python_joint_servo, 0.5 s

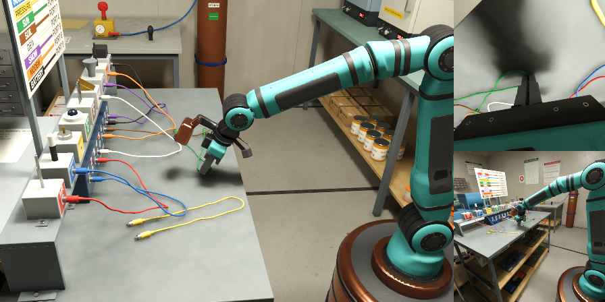R joints 5 7 108 -7 41 14, 785 -81 829, 40 -11 -91, 26 97 -1, 3. Base. Camera 842 980 1521, -10 -86 -51, -99 9 4
arm.servo_j([0.088, 0.121, 1.884, -0.121, 0.710, 0.245])
arm.gripper.move(0.003)
base.move(0.000, 0.000, 0.000)

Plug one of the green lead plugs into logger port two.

arm.servo_j([-0.026, 0.123, 1.902, -0.187, 0.706, 0.400])
arm.gripper.move(0.000)
